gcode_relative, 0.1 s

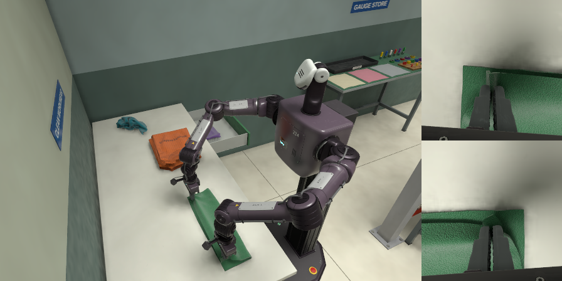R 556 -190 851, 1 0 -100, 6 -100 0, 3. L 533 176 851, 1 0 -100, 6 -100 0, 4. Base. Camera 789 726 1921, -29 -75 -60, -93 38 -3

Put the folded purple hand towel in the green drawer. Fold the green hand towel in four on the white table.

T1 G91 G1 X0.2 Y0.1 Z-0.5 A0.1 B0.1 C0.0 S2.4
T2 G91 G1 X-0.3 Y0.1 Z-0.7 A0.0 B0.0 C0.0 S2.3
